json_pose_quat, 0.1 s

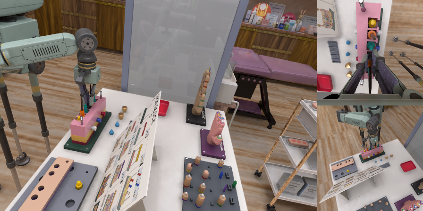R 608 -140 140, 0 0 -100, -99 -14 0, 9. Camera 986 -801 622, -12 84 -53, 96 23 14
{"arm": {"position": [0.608, -0.140, 0.140], "rotation": [0.001, -0.756, 0.655, 0.002], "gripper": 0.009}}

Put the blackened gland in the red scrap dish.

{"arm": {"position": [0.615, -0.140, 0.162], "gripper": 0.007}}
